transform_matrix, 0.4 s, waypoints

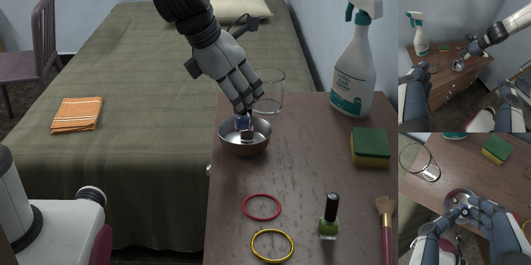R 627 7 128, 40 20 -89, 52 -85 4, 14, tips 0 -16 144, 23 15 146, 0 16 147, -23 15 146. L 432 220 298, 63 -67 -39, -63 -73 25, 126, tips 0 76 145, 23 -74 147, 0 -74 147, -23 -74 147. Camera 620 -687 503, -9 83 -55, 100 7 -6
right matrix: 0.755 0.517 0.403 0.627 0.480 -0.855 0.198 0.007 0.447 0.044 -0.894 0.128; gripper: 0.014; thumb: 0.000 -0.016 0.144; index: 0.023 0.015 0.146; middle: 0.000 0.016 0.147; ring: -0.023 0.015 0.146
left matrix: 0.455 -0.632 0.627 0.432 -0.095 -0.734 -0.672 0.220 0.886 0.246 -0.394 0.298; gripper: 0.126; thumb: 0.000 0.076 0.145; index: 0.023 -0.074 0.147; middle: 0.000 -0.074 0.147; ring: -0.023 -0.074 0.147

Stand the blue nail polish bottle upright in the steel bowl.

right matrix: 0.755 0.517 0.403 0.626 0.480 -0.855 0.198 0.008 0.447 0.044 -0.894 0.107; gripper: 0.000; thumb: 0.000 -0.014 0.144; index: 0.023 0.015 0.145; middle: 0.000 0.012 0.145; ring: -0.023 0.015 0.145
